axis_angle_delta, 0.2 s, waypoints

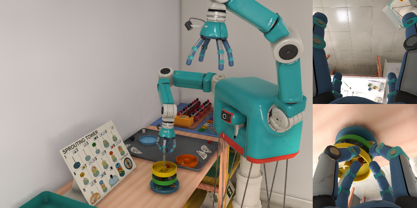R 381 -193 155, 13 11 -98, -85 52 -6, 24, tips 0 -19 123, 19 0 123, 0 19 123, -18 0 123. L 395 334 716, 10 0 -100, 0 -100 0, 126, tips 0 73 123, 73 0 123, 0 -73 123, -73 0 123. Base. Camera 839 1264 916, -26 -91 -31, -96 28 -2

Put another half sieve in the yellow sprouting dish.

right position: 0.3 -1.9 -0.2; rotation: 0.08 0.21 -0.97 9.3; gripper: 2.2; thumb: 0.0 0.0 0.0; index: 0.0 0.0 0.0; middle: 0.0 0.0 0.0; ring: 0.1 0.0 0.0
left position: 0.0 0.0 0.0
